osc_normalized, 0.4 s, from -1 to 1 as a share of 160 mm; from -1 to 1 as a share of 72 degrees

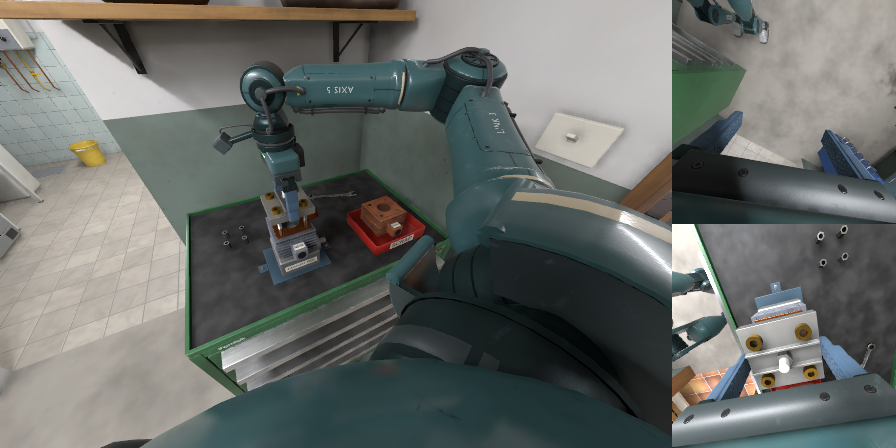R 430 -262 183, 0 0 -100, 94 -34 0, 91. L 352 415 275, 0 0 -100, 0 100 0, 110. Base. Head -46 42. Camera 88 -60 463, 52 -53 -67, -72 -70 0

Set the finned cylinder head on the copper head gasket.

[-0.005, 0.009, -0.026, 0.000, -0.010, -0.007, -0.48, 0.000, 0.000, 0.000, 0.000, 0.000, 0.000, -1.00, 0.000, 0.000, 0.000, 0.000, 0.000]
